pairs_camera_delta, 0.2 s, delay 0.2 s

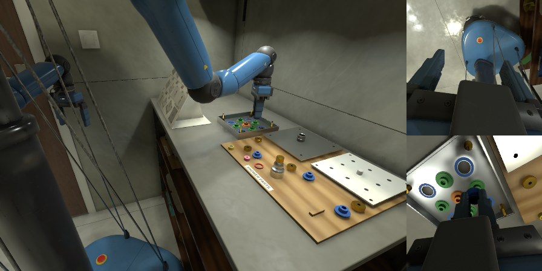R 228 -93 833, -1 89 45, 3 45 -89, 17. L -531 -55 817, -1 89 46, 100 5 -7, 94. Base. Camera 377, 1 -89 -46

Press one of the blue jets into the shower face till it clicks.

R: position x=-3 y=-40 z=+76 rotation rx=+0.5 ry=-14.7 rz=-7.4 grip=-16 | L: position x=+0 y=+0 z=+0 | base forward=+0 left=+0 turn_left=+0.0
